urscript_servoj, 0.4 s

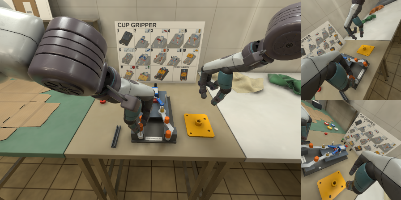R joints 144 65 -97 125 82 -62 35, 662 -193 113, 0 0 -100, 87 50 0, 11, tips 21 36 153, 23 79 155, 8 55 93. L joints -18 133 66 141 72 -58 72, 543 39 98, 0 0 -100, -87 50 0, 1, tips 21 -44 153, 24 -74 155, 9 -55 79. Torso joints 278. Base. Camera 265 1 392, 80 2 -60, 2 -100 0
servoj([2.5204, 1.1413, -1.6980, 2.1863, 1.4248, -1.0744, 0.6029]) # right
rq_move(232) # right
set_thumb([0.021, 0.036, 0.153]) # right
set_index([0.023, 0.079, 0.155]) # right
set_middle([0.008, 0.055, 0.093]) # right
servoj([-0.3150, 2.3178, 1.1544, 2.4601, 1.2502, -1.0075, 1.2482]) # left
rq_move(253) # left
set_thumb([0.021, -0.044, 0.153]) # left
set_index([0.024, -0.074, 0.155]) # left
set_middle([0.009, -0.055, 0.079]) # left
set_torso([0.278])
set_base([0.000, 0.000, 0.0000])

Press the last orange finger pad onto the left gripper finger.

set_index([0.023, 0.080, 0.154]) # right
set_middle([0.008, 0.055, 0.092]) # right
servoj([-0.3213, 2.3210, 1.1511, 2.4613, 1.2438, -1.0026, 1.2529]) # left
rq_move(255) # left
set_thumb([0.021, -0.052, 0.151]) # left
set_index([0.025, -0.066, 0.152]) # left
